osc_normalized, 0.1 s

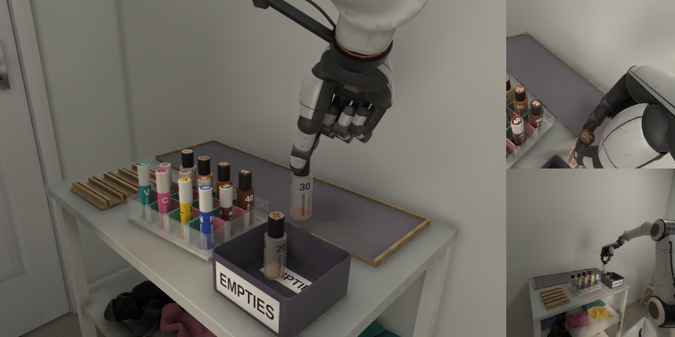R 601 -144 988, -8 31 -95, 96 29 2, 8, tips 22 46 177, 23 86 178, 9 64 89, -14 60 80, -31 59 72. Base. Camera 115 -455 1200, 71 60 -38, 65 -76 1

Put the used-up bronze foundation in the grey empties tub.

[-0.091, -0.089, 0.009, -0.001, 0.003, 0.092, 1.00, 0.000, 0.000, 0.000, 0.000, 0.000, 0.000, 0.000, 0.000, 0.000, 0.000, 0.000, 0.000, 0.000, 0.000, 0.000, 0.000, 0.000, 0.000]
